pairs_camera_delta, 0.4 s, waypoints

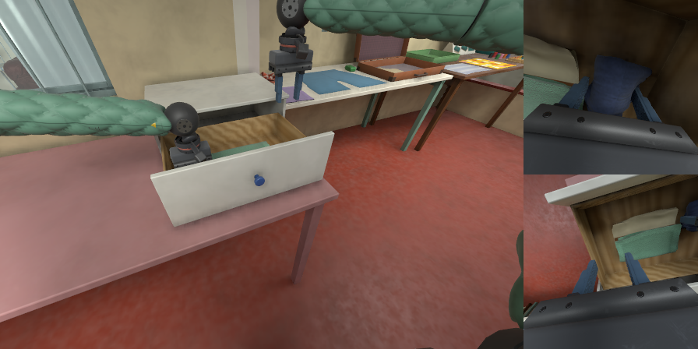R 78 -235 611, 0 76 66, -92 26 -30, 50. L -211 12 673, 0 76 66, -92 26 -30, 75. Base. Camera 494, 0 -75 -66

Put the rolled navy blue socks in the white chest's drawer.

R: position x=+0 y=+0 z=+0 | L: position x=-2 y=-111 z=-105 rotation rx=+0.1 ry=+0.1 rz=+0.1 | base forward=+0 left=+0 turn_left=+0.0
